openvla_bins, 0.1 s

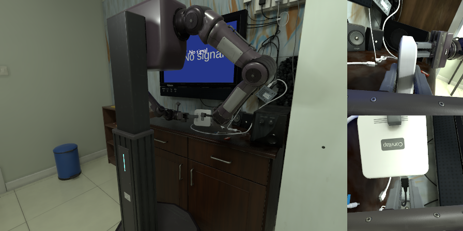R 265 5 1107, 6 -2 100, 4 -100 -2, 12. L 161 7 1158, 94 5 -34, -34 1 -94, 27. Base. Camera 1145, -2 -98 -22

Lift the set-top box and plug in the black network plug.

123 128 130 128 128 128 1 128 128 128 128 128 128 0 128 128 128
